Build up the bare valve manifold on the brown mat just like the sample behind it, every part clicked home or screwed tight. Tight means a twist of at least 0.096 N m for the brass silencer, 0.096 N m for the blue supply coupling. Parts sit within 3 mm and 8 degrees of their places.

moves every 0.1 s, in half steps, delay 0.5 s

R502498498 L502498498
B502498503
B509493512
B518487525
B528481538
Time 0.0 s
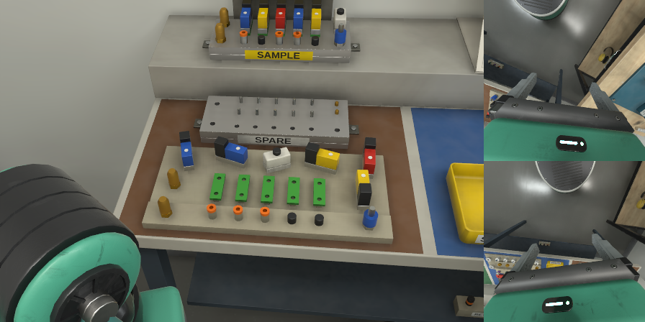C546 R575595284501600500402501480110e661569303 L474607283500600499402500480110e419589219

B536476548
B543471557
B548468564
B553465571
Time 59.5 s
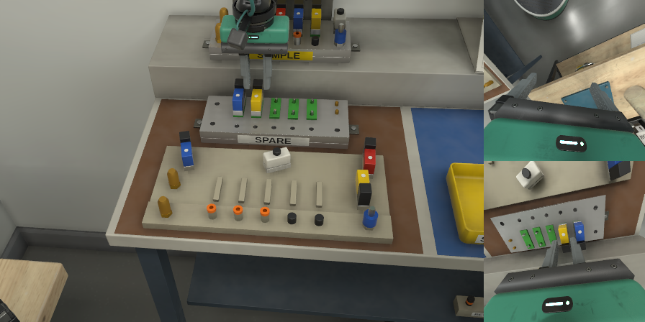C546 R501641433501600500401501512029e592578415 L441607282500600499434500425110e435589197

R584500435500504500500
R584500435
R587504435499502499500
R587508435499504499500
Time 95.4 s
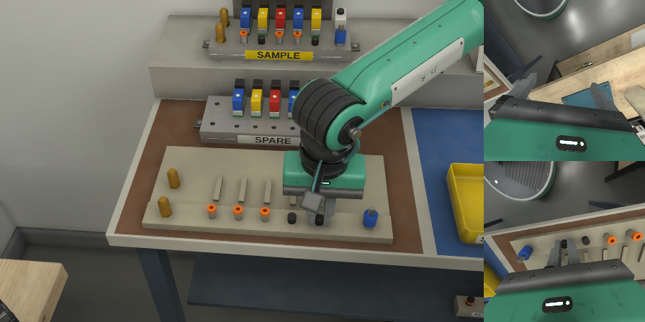C546 R523659368501600500401501511012e601587415 L441607282500600499434500425110e435590197

R505498597
R505498606
R505498609
R505498609
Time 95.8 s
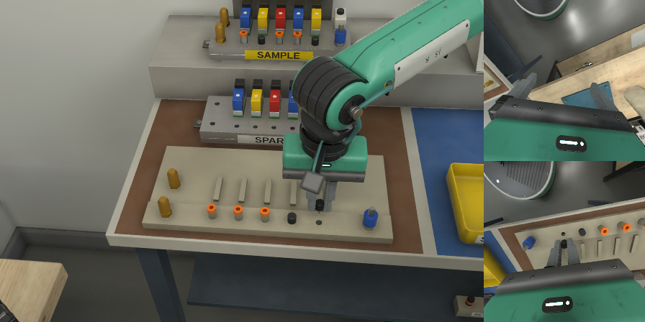C546 R523651371501600500401501511012e603583416 L440607282500600500434500425110e435589197

R505498600e516492500
R505498588e510490501
R504498562
R502498540
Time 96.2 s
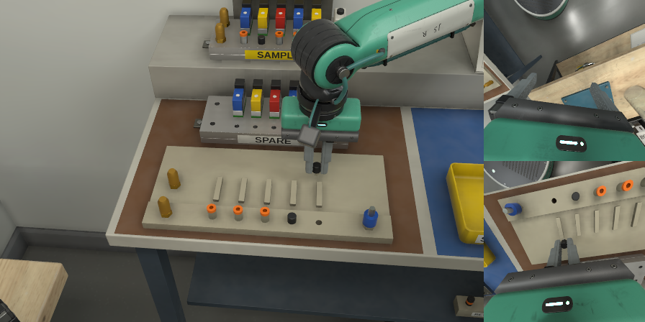C546 R524650390501600500401501511012e611581417 L441607282500600499434500425110e435589197

R503496518
hold
hold
hold
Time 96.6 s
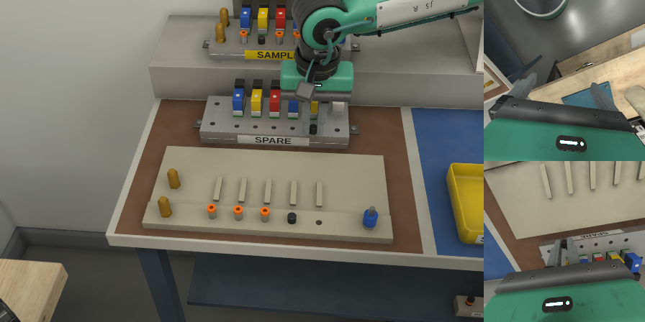C546 R525650412501600500401501511012e616580417 L441607282500600499434500425110e435590197

R500506497
R500512497499498501500
R503514497
R504514498
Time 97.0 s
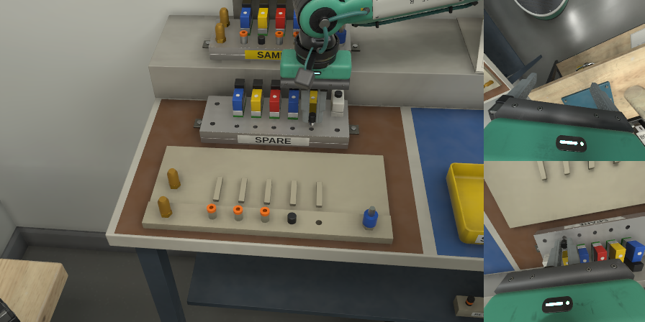C546 R525650417501600500401501511012e617579417 L441607282500600499434500425110e435590197

R501514499
R501514499
R501512499
R501512499
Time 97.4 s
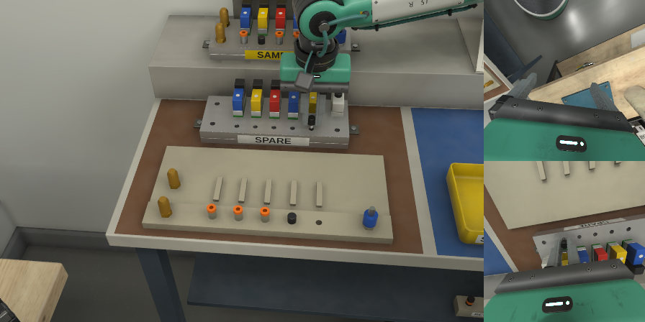C546 R525652417501600499401501511012e616580417 L441607282500600499434500425110e435590197

hold
R501512499500500500500
hold
hold
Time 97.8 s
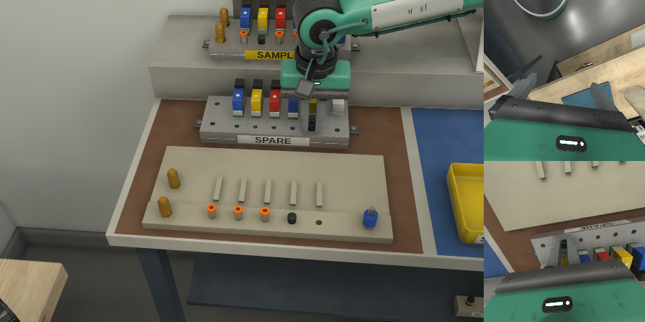C546 R525655417501600499401501510012e616582417 L441607282500600499434500425110e435590197

R501504499
R501498499
R501496499
hold
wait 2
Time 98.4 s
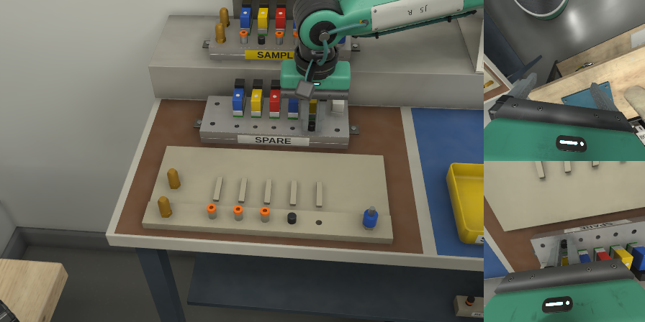C546 R525655417501600500401501511012e616582417 L441607282500600500434500425110e435590197

R501496499500500500515
R501496499500500500510
hold
hold
R501496499
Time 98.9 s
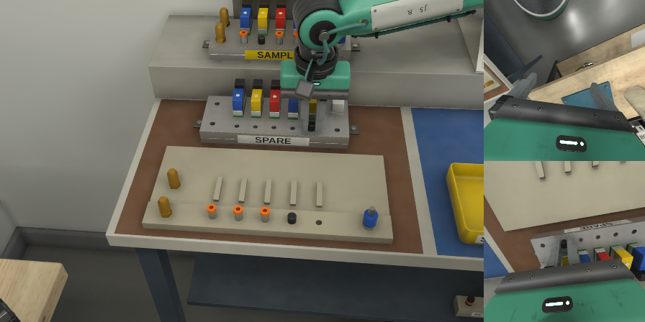C546 R525655417501600500401501511012e616582417 L441607282500600499434500425110e435590197

R501482496
R498468490500500500504
R490462472
R479464452
R469476430
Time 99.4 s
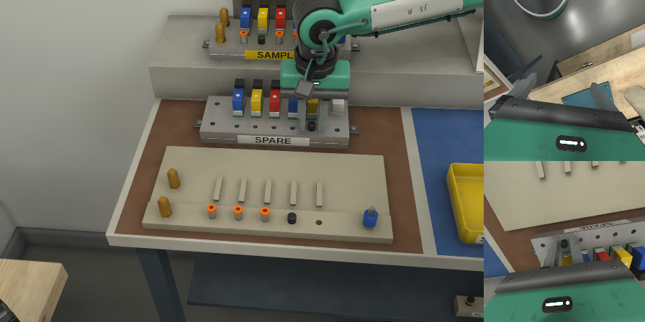C546 R525655417501600500401501511022e616582417 L441607282500600499434500425110e435590197

R461490415
R457500406
R457500406e433498494
R459500405
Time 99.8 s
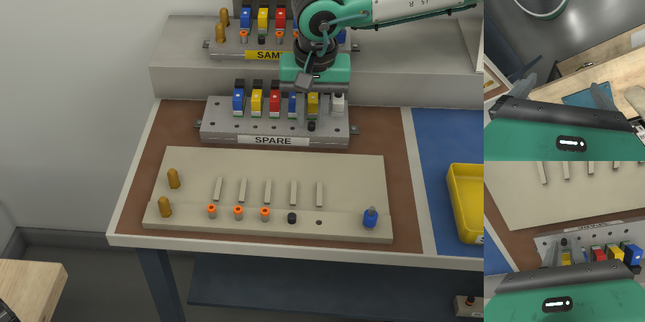C546 R524650415501600500401501511026e616580417 L441607282500600499434500425110e435590197

R459498408
R460500412
R464498423
R475500443
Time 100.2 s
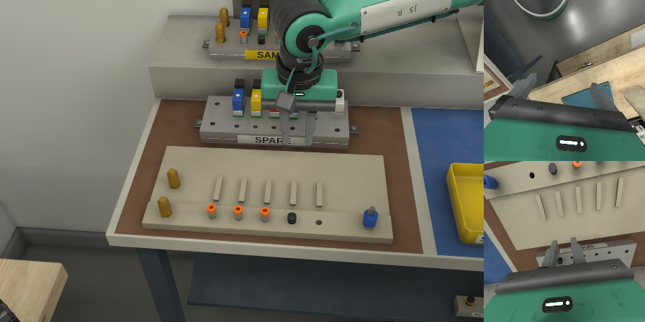C546 R516647398501600500401501511026e606580417 L441607282500600499434500425110e435590197

R486502464
R498502485
hold
R503500500
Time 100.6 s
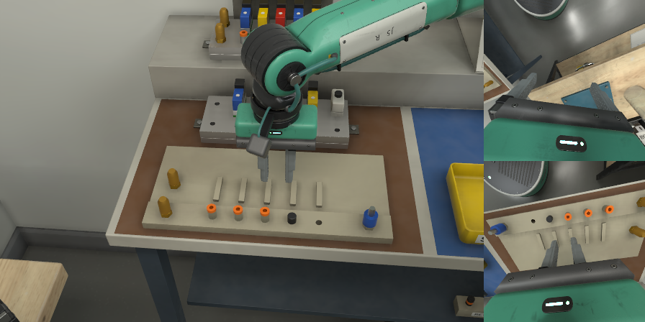C546 R506647378501600500401501511026e591580414 L441607282500600499434500425110e435589197

hold
hold
hold
R501514501
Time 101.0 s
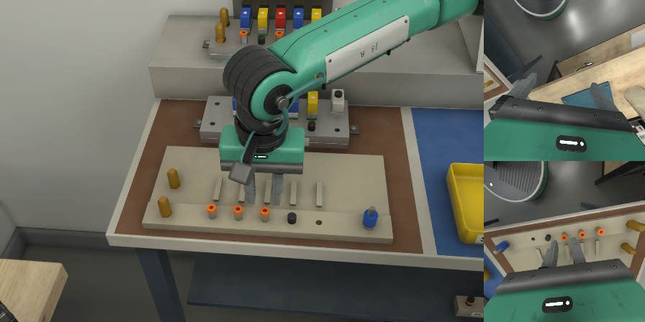C546 R502647370501600500401501511026e584581412 L440607282500600499434500425110e435589197

R501530501
R501542501
R501542501
R503532500
R503518500
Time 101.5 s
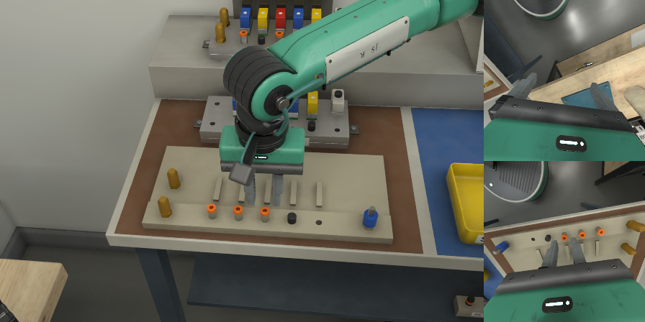C546 R502648370501600500401501511026e584581412 L440607282500600500434500425110e435589197

R503506500
R503502500
hold
R503498500500500500474
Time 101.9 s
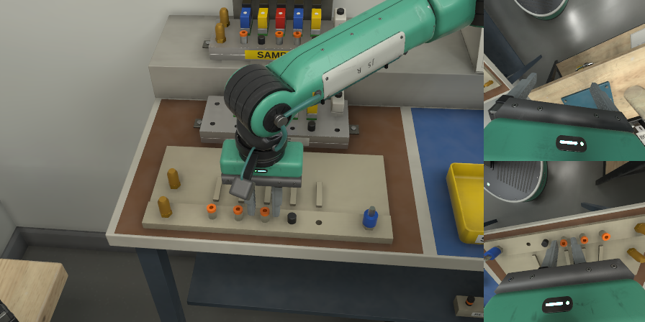C546 R502656370501600500401501511026e583585412 L440607282500600499434500425110e435589197

hold
hold
hold
R503490500
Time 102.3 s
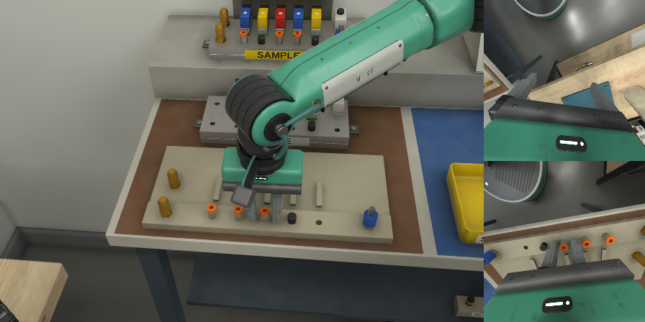C546 R502658370501600500401501511026e583587412 L441607282500600500434500425110e435589197

R503474500
R503460505
R507456517
R514466539
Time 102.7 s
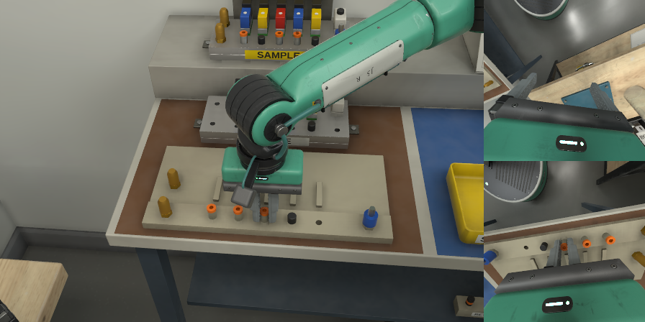C546 R502658370501600500401501511014e583587412 L440607282500600499434500425110e435589197

R521484567
R528496589
R533498601e556492512
R533498604e555486511
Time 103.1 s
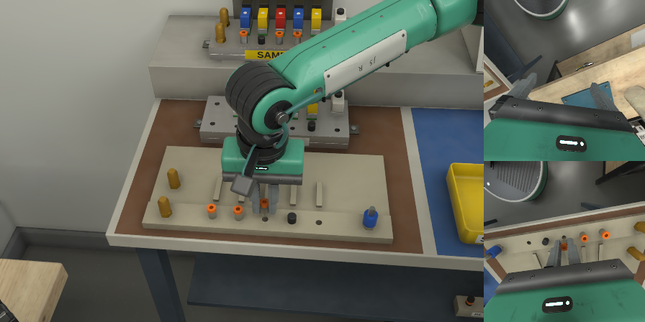C546 R502653371501600500401501511014e584585412 L440607282500600500434500425110e435589197

R533498604501502501500
R532498600
R530498596
R525498575
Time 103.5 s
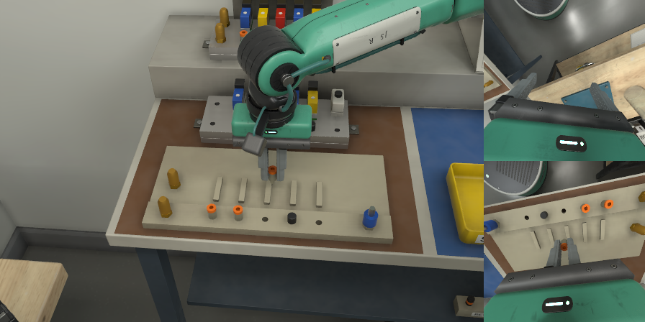C546 R507650386501600500401501511014e593582415 L440607282500600500434500425110e435589197

R517498550
R509498526
R505498510
hold
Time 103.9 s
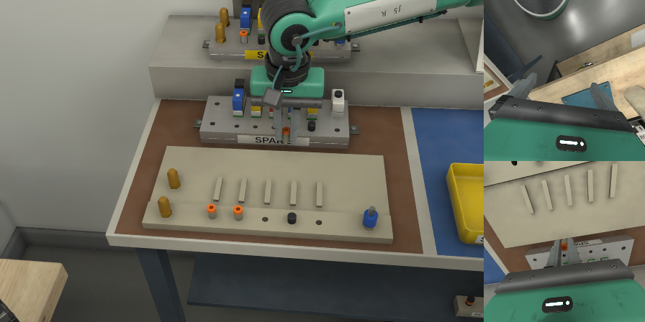C546 R513649408501600500401501511014e604580416 L441607282500600500434500425110e435589197

hold
hold
R500504497
R501510496
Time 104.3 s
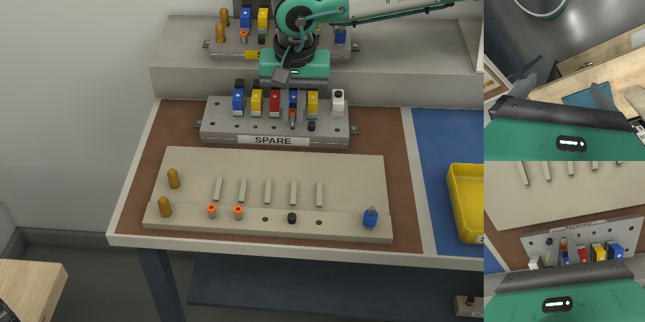C546 R516650418501600500401501511014e608580417 L441607282500600499434500425110e435589197

R503514497
R503514500
R503512500
R501512499500498500500
R501512499
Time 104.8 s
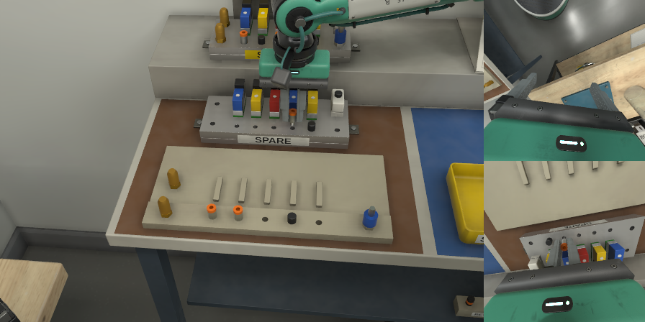C546 R516650418501600500401501511014e608580417 L441607282500600499434500425110e435589197

R501512499
hold
hold
hold
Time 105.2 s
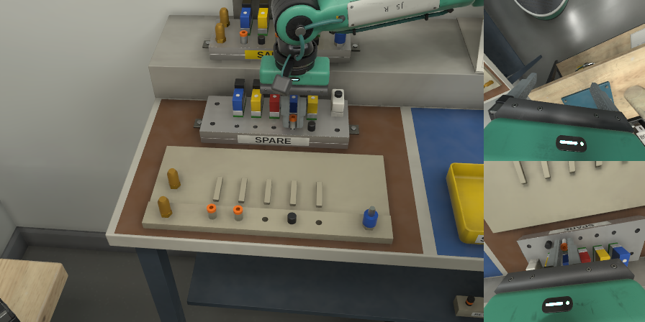C546 R517654418501600500401501511014e608582417 L441607282500600499434500425110e435589197

R501502499
R501498499
R501496499
hold
hold
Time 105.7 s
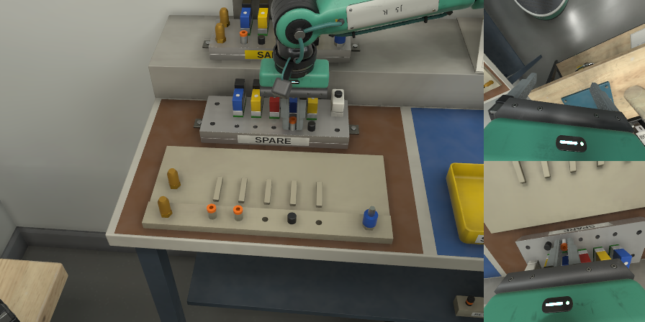C546 R516655418501600500401501510014e608582417 L441607282500600500434500425110e435589197

R501496499500500500514
R501496499500500500510
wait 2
R501490499
R501474496
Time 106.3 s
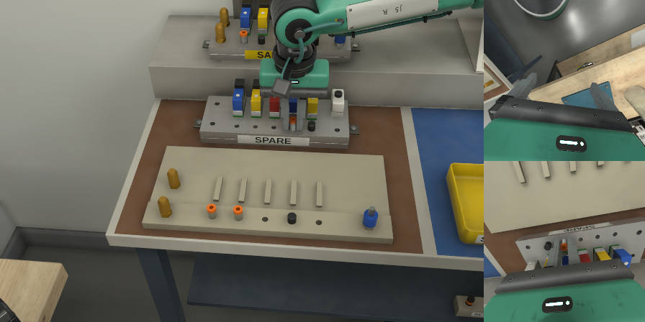C546 R516655418501600500401501510014e608582417 L441607282500600499434500425110e435589197

R495458482
R482448463500500500503
R471456439500500500500
R461476423e453490496
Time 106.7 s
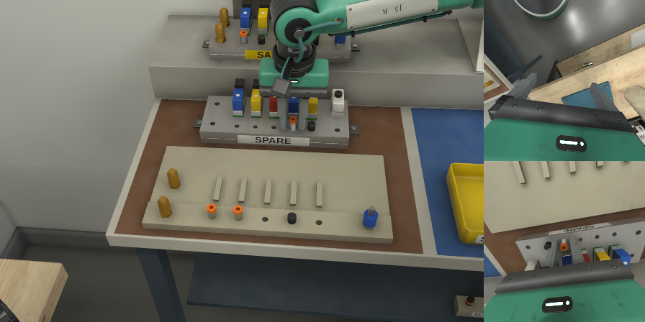C546 R516654418501600500401501510024e608582417 L441607282500600499434500425110e435589197

R456494411e440498492
R454500406e434500490
R454500406
R454498406
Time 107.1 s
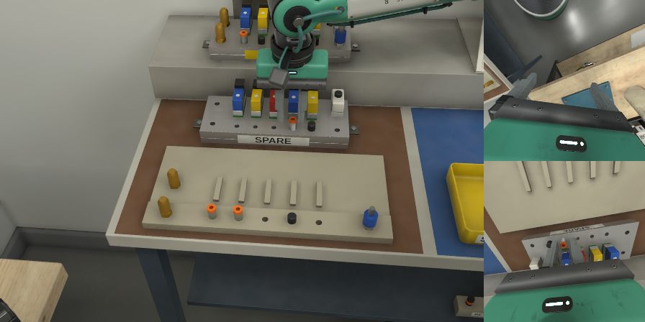C546 R515647414501600500401501510027e607579417 L441607282500600499434500425110e435589197

R455500409
R458504415
R469510433
R480518456
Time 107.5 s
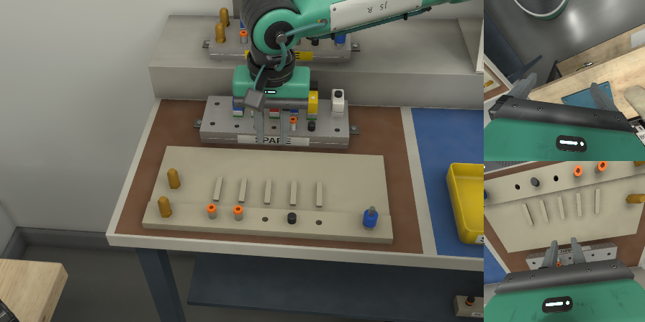C546 R505644396501600500401501511027e595578415 L441607282500600499434500425110e435589197

R490518478
hold
hold
R503498500
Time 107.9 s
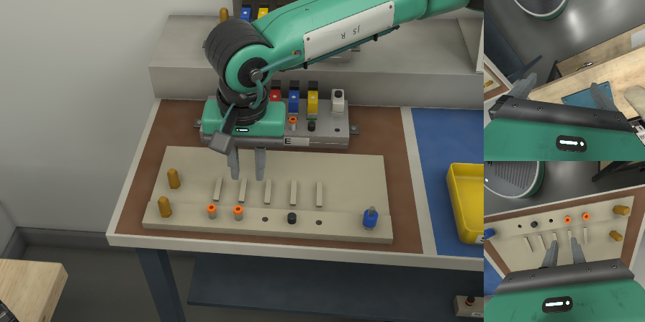C546 R495644377501600500401501511027e581579411 L440607282500600499434500425110e435589197

hold
R503508500
R503522500
R503536500
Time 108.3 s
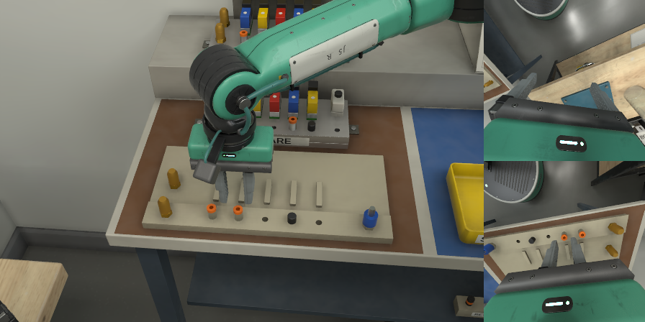C546 R492648371501600500401501511027e576581409 L440607282500600499434500425110e435589197

R503542500
R503536500
R503526500
R501512501
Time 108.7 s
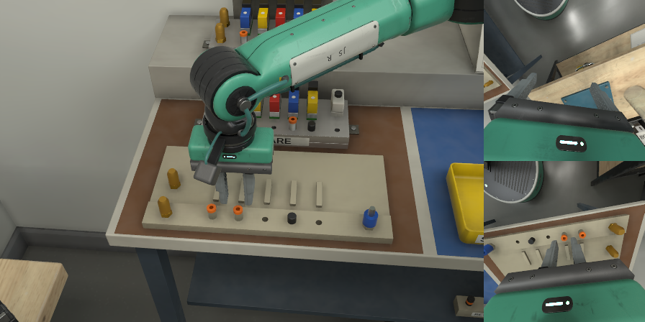C546 R492649371501600500401501511027e576582409 L440607282500600500434500425110e435589197

hold
hold
R503498500500500500474
hold
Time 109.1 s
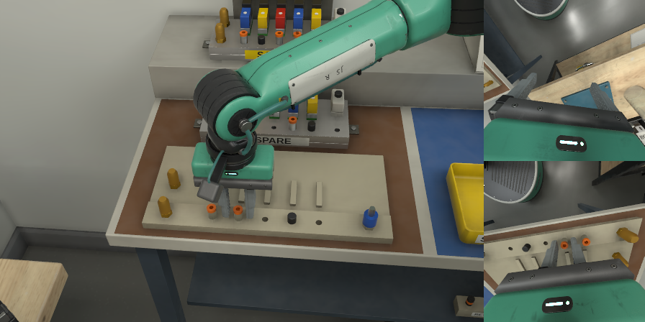C546 R492657371501600500401501511027e575586409 L440607282500600499434500425110e435589197

hold
hold
R503496500
R503482500
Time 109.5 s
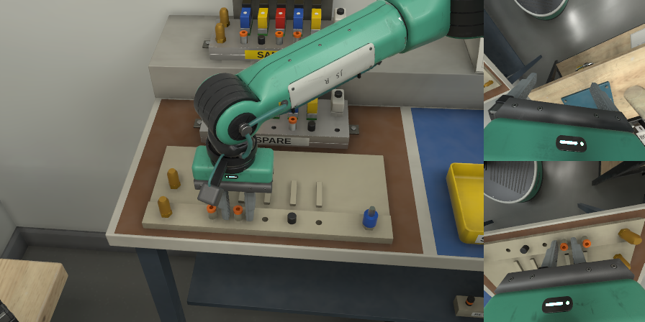C546 R492658371501600500401501511026e575587409 L440607282500600500434500425110e435589197

R504466501
R506458511
R512460526
R520474553
R528490578
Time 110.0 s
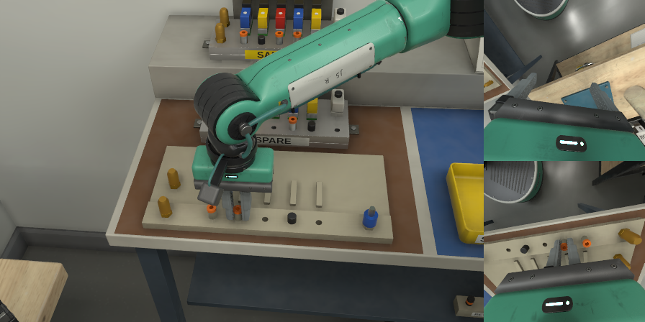C546 R492658371501600500401501511014e575587409 L440607282500600499434500425110e435589197

R534498594e554490518
R539498604
R539498607
R538498605
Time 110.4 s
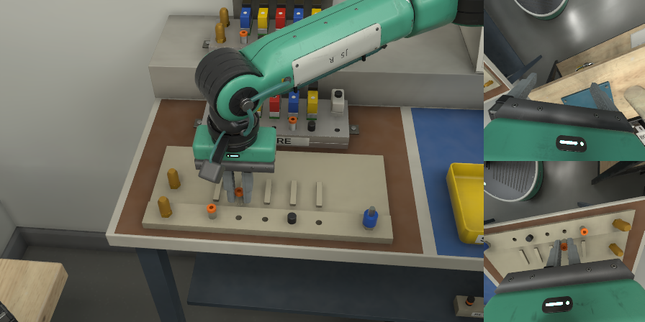C546 R493650375501600500401501510014e578583410 L440607282500600500434500425110e435589197

R534498597
R531498586
R524498561
R515498537
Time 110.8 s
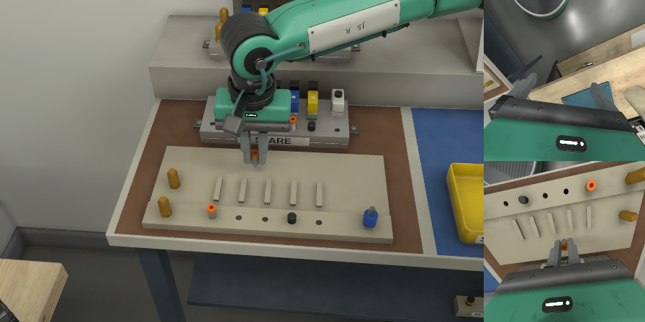C546 R500650396501600500401501511014e589581414 L441607282500600500434500425110e435589197

R507498517
hold
R503498500
hold
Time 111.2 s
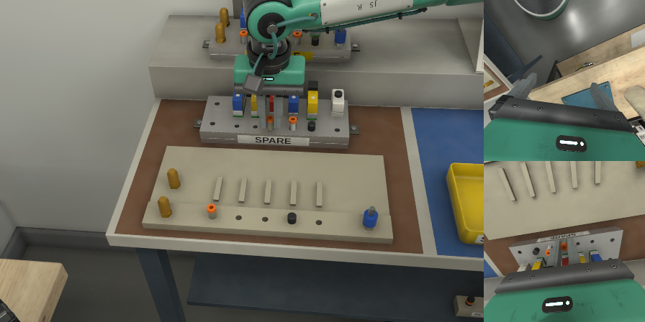C546 R507650416501600499401501511014e598581416 L441607282500600499434500425110e435589197

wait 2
R501504499
R503512497
R503514497
R501512499
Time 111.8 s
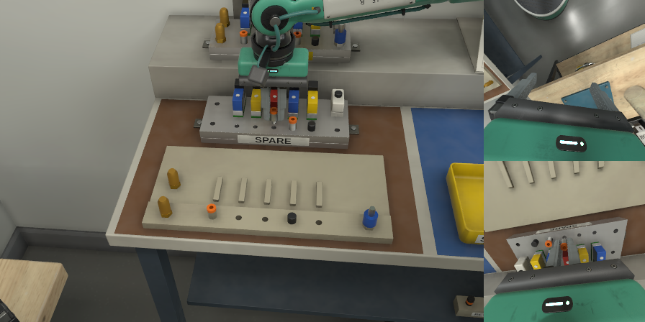C546 R508650419501600500401501511014e600581416 L441607282500600499434500425110e435589197

R500512500500502503500
R501514499
R503512500500500500500
R503510500
R503510500
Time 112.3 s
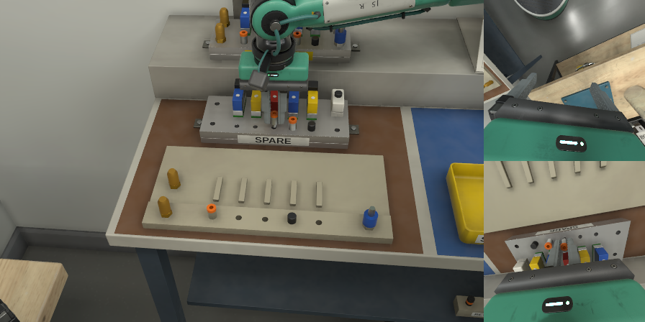C546 R508652419501600500401501511014e600582416 L441607282500600499434500425110e435589197

hold
hold
R501502499
R501498499
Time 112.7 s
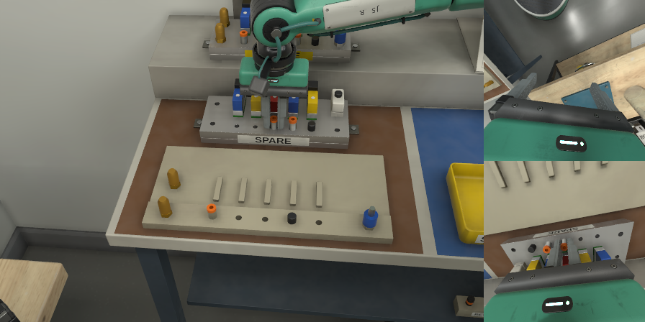C546 R508654419501600500401501511014e600583416 L441607282500600499434500425110e435589197

R501496499
hold
hold
R501496499500500500515
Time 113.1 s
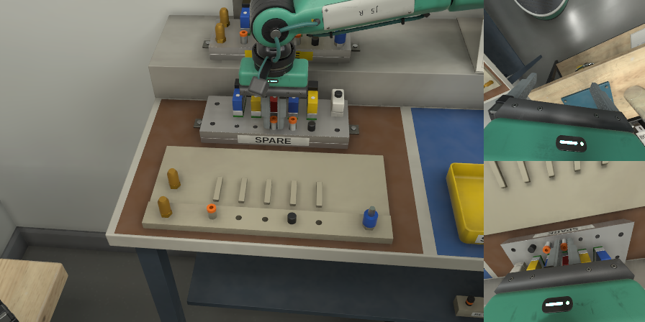C546 R508654419501600500401501511014e600583416 L441607282500600500434500425110e435589197

R501496499500500500510
hold
hold
R503490500
R501474499
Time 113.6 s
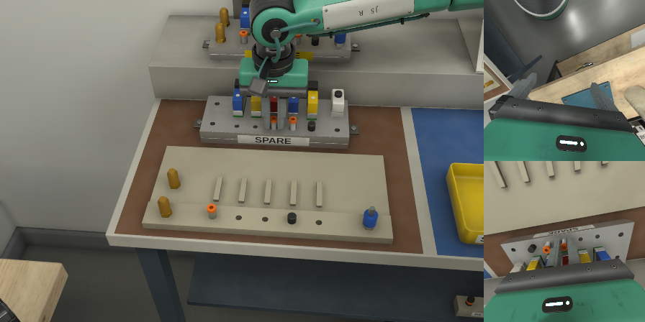C546 R508654419501600500401501511014e600583416 L441607282500600499434500425110e435589197

R502462491
R504458480
R506468457e501480501
R508484430
R511494409
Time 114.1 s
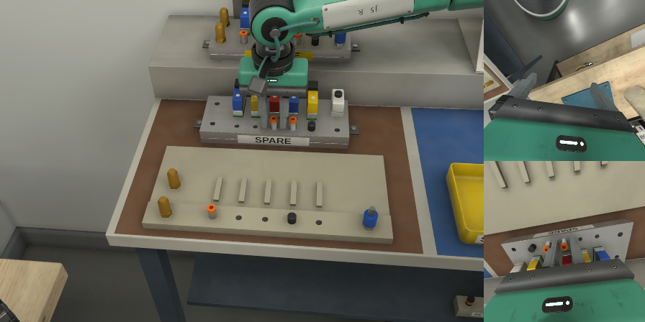C546 R508654419501600500401501511024e600583416 L441607282500600499434500425110e435589197

R512500396
R511500387
R511500387
R512498393
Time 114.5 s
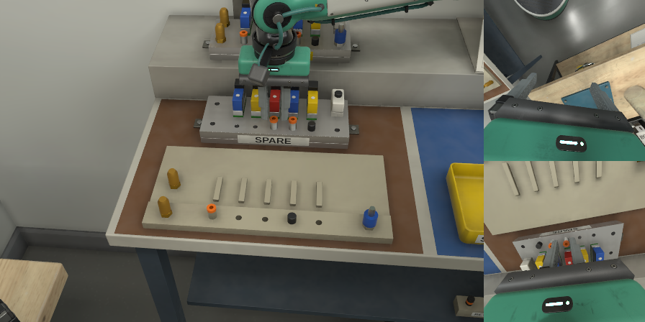C546 R508646415501600500401501511024e601579416 L441607282500600499434500425110e435589197

R512500399
R511504419
R506510444
R504510471
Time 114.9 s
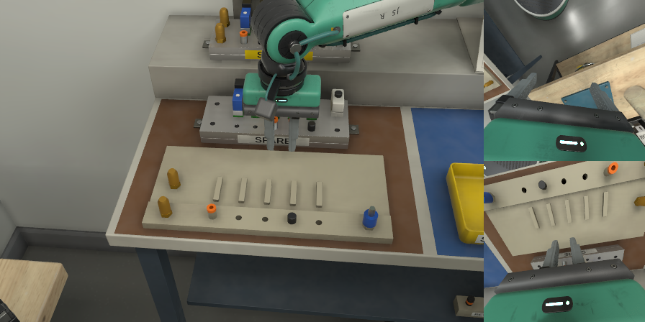C546 R510646393501600500401501511024e600579416 L441607282500600499434500425110e435589197

hold
hold
hold
hold
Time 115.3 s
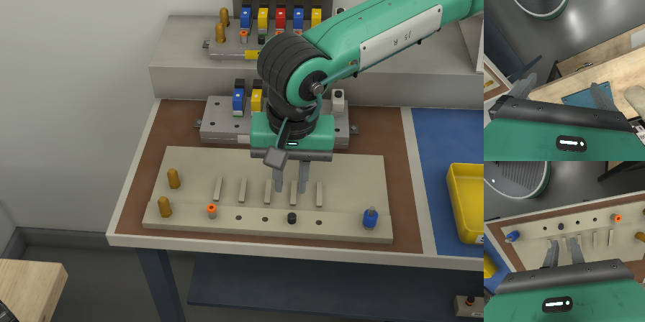C546 R512646372501600500401500511024e594580415 L441607282500600499434500425110e435589197

R503512500
R503524500
R503534500
R501538501
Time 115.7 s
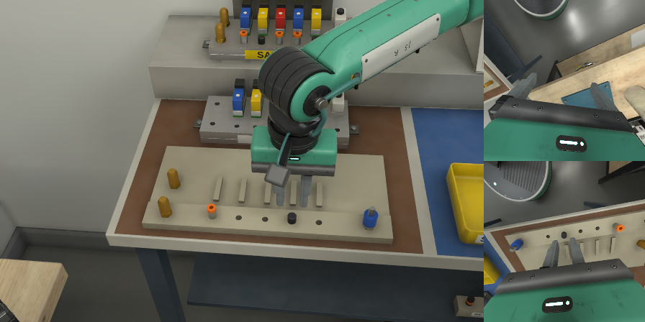C546 R513648369501600500401501511024e593581415 L441607282500600499434500425110e435589197

R503536500
R503528500
R501516499
R501508499
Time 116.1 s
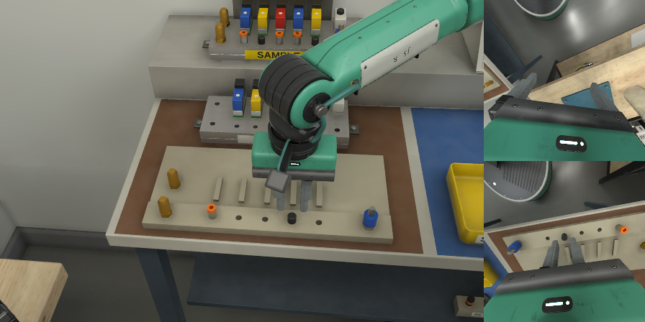C546 R513651369501600500401501511024e593583414 L441607282500600499434500425110e435589197

hold
R503500500
R503500500500500500477
hold
